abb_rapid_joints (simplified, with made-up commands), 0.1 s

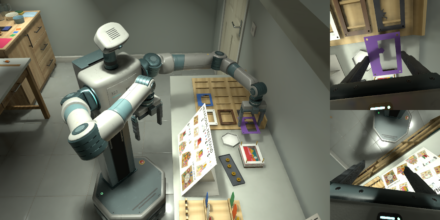R joints 113 22 -82 132 -64 88 -69, 359 -45 336, 0 0 -100, 0 100 0, 128. L joints 66 67 -68 89 81 -90 -25, 583 543 101, -1 0 -100, 70 72 0, 104. Torso joints 739. Base. Camera 1036 -586 1227, -54 52 -67, 71 71 -3
T_ROB_R: MoveAbsJ [112.6,22.3,-82.4,132.0,-63.8,87.8,-69.4], v10, fine, tool0;
T_ROB_R: g_MoveTo 128.0;
T_ROB_L: MoveAbsJ [66.2,67.3,-67.8,88.6,80.9,-90.1,-24.7], v10, fine, tool0;
T_ROB_L: g_MoveTo 104.2;
Set_torso [739.2];
Set_base [0.0,0.0,0.0];

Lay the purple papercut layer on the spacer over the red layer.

T_ROB_L: MoveAbsJ [68.3,59.0,-67.9,84.9,78.5,-92.1,-20.8], v400, fine, tool0;
T_ROB_L: g_MoveTo 100.3;
